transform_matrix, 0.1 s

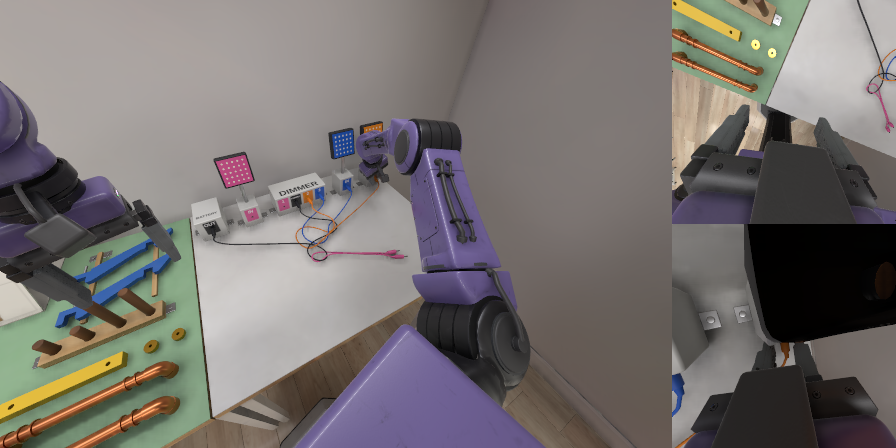R 563 -679 868, 15 -45 -88, -22 -88 42, 28. L 422 41 1118, 0 0 -100, 0 -100 0, 94. Base. Head -42 46. Camera 110 -54 1380, 52 -47 -71, -67 -74 0
right matrix: 0.962 -0.224 0.154 0.563 -0.133 -0.881 -0.454 -0.679 0.237 0.416 -0.878 0.868; gripper: 0.028
left matrix: 1.000 0.000 0.001 0.422 0.000 -1.000 0.000 0.041 0.001 0.000 -1.000 1.118; gripper: 0.094
base: 0.000 0.000 0.000
head: -0.738 0.796

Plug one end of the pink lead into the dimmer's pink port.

right matrix: 0.962 -0.224 0.153 0.550 -0.133 -0.880 -0.456 -0.675 0.237 0.418 -0.877 0.888
left matrix: 1.000 0.000 0.000 0.422 0.000 -1.000 0.000 0.041 0.000 0.000 -1.000 1.118
